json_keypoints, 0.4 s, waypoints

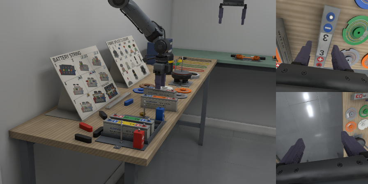R 320 19 423, 0 0 -100, 0 100 0, 94. L 243 337 81, 0 0 -100, 100 -9 0, 52. Base. Camera -1301 -91 516, 90 32 -29, 34 -94 3
{"right": {"points": [319.9, 18.7, 542.8, 319.9, -38.3, 422.9, 319.9, 75.7, 422.8]}, "left": {"points": [243.6, 337.2, 200.5, 279.1, 334.0, 80.4, 207.6, 340.7, 80.6]}, "base": [0.0, 0.0, 0.000]}

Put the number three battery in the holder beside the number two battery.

{"right": {"points": [320.2, 18.8, 542.4, 320.3, -38.3, 422.4, 320.2, 75.7, 422.4]}, "left": {"points": [247.5, 338.5, 169.7, 263.0, 336.9, 49.7, 231.5, 340.3, 49.8]}, "base": [-0.5, 0.2, 0.000]}
